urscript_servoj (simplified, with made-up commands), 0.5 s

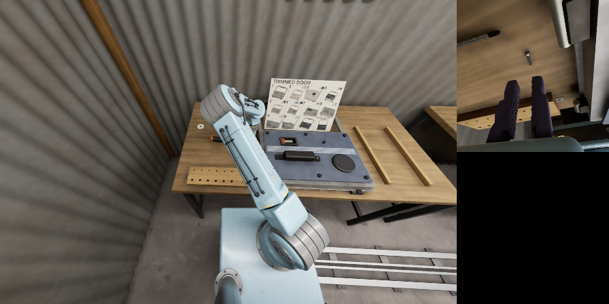R joints -38 60 -50 100 33 72 137, 547 70 78, -20 4 -98, -21 -98 1, 16. Torso joints 564. Base. Head 0 55. Camera 12 185 741, 57 0 -82, 0 -100 0
servoj([-0.6705, 1.0461, -0.8686, 1.7505, 0.5724, 1.2517, 2.3862])
rq_move(198)
set_torso([0.564])
set_base([0.000, 0.000, 0.0000])
set_head([0.0003, 0.9608])

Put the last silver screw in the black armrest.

servoj([-0.6287, 1.0869, -0.8356, 1.6921, 0.5240, 1.3253, 2.3840])
